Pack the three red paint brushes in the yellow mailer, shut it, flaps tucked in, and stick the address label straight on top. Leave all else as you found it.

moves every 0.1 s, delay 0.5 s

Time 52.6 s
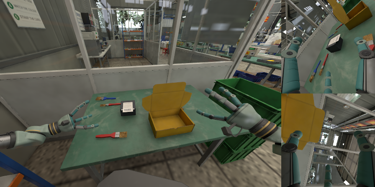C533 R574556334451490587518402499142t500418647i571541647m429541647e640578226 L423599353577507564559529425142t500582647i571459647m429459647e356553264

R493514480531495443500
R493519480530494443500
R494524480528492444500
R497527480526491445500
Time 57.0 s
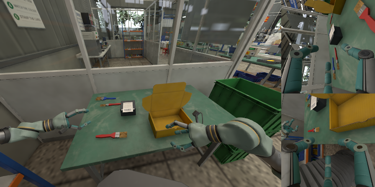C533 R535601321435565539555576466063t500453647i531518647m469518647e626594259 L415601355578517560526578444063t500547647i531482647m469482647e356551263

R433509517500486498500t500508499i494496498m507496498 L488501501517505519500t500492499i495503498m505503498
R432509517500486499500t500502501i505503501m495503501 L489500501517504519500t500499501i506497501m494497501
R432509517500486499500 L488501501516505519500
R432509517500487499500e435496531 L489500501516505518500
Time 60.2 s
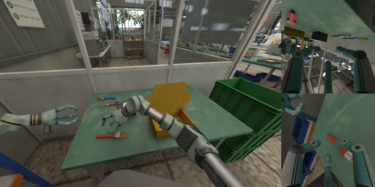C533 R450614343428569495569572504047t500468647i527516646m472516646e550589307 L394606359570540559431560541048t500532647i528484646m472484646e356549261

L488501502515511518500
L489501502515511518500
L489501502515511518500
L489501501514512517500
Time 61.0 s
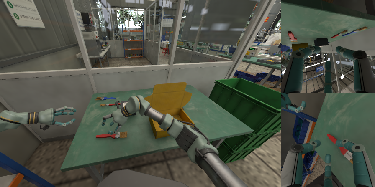C533 R450614343428569495569572504047t500468647i527516646m472516646e550589307 L389607361568545557428530563048t500532647i528484646m472484646e356551263

L489501502514514517500
L489501502514514516500
L488501502513514516500
L488501501513514516500
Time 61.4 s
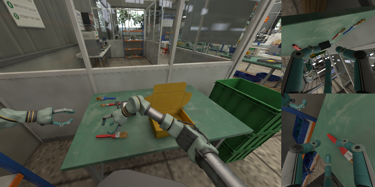C533 R450614343428569495569572504047t500468647i527516646m472516646e550589307 L385608361567549556434505575048t500532647i528484646m472484646e357552264

L488501501513515516500
L489500501513515516500
L489500502513515516500
L489500502513515516500
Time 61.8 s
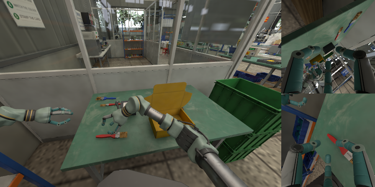C533 R450614343428569495569572504047t500468647i527516646m472516646e550589307 L381609362566553554447481583048t500532647i528484646m472484646e357554265

L489501501513515516500
L489501501513515516500
L489501501513515516500
L489501501513515516500
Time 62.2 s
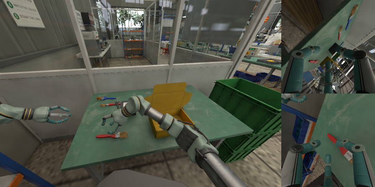C533 R450614343428569495569572504047t500468647i527516646m472516646e550589307 L377610363565556552466461585048t500532647i528484646m472484646e357556268

L490501501513515516500
L489501501513515516500
L489501501513515516500
L489501501513515516500
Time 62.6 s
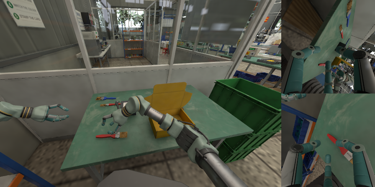C533 R450614343428569495569572504047t500468647i527516646m472516646e550589307 L372611364563561549491443582048t500532647i528484646m472484646e358558270

L490501501513515516500
L490500501512514515500
L491500501511513514500
L493500500509510511500
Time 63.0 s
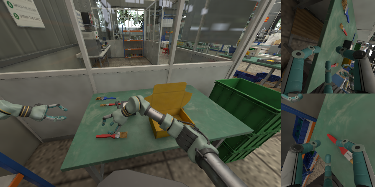C533 R450614343428569495569572504047t500468647i527516646m472516646e550589307 L369612365560564548516432572048t500532647i528484646m472484646e359560272

L496500500506507508500
hold
hold
hold
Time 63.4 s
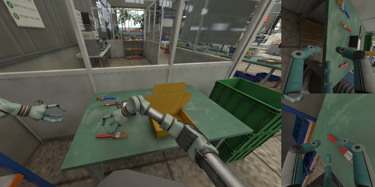C533 R450614343428569495569572504047t500468647i527516646m472516646e550589307 L365613366556568547539428557048t500532647i528484646m472484646e360561273

hold
hold
hold
L502498497
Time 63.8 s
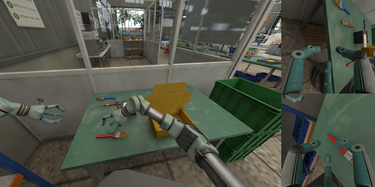C533 R450614343428569495569572504047t500468647i527516646m472516646e550589307 L362614366554570548551428547048t500532647i528484646m472484646e360562274

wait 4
R500502498
R499506498
R496513497501499500500
R494520497
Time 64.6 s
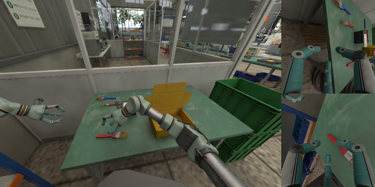C533 R450614343428569495569572504047t500468647i527516646m472516646e550589307 L362614366553570548552428547048t500532647i528484646m472484646e360561274

R493526497500498500500
R494529498
R495527498
R496524498
R497519498
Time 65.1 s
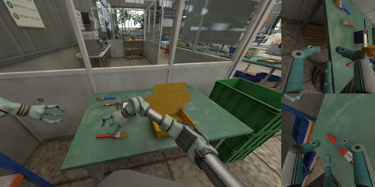C533 R449616343428569495569572505047t500468647i527516646m472516646e549590307 L362614366553570548552428547048t500532647i528484646m472484646e360561274

R498515498
R499511498
R500507499
hold
